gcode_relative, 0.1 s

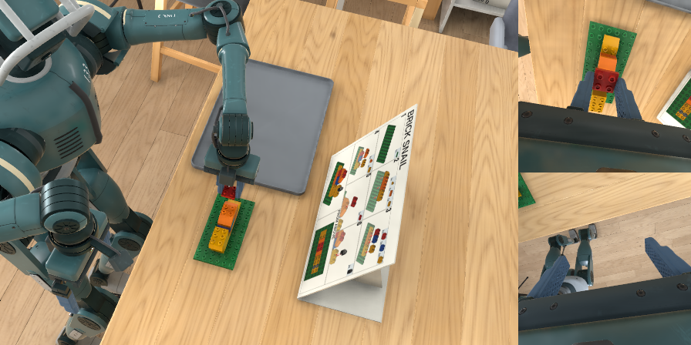R 325 -354 326, 0 0 -100, 0 -100 0, 110. L 460 14 124, 0 -1 -100, 100 2 0, 31. Base. Camera 645 -718 1241, -10 58 -81, 96 28 8

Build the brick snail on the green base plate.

T2 G91 G1 X1.1 Y-4.6 Z-7.6 A0.0 B0.0 C0.0 S0.5
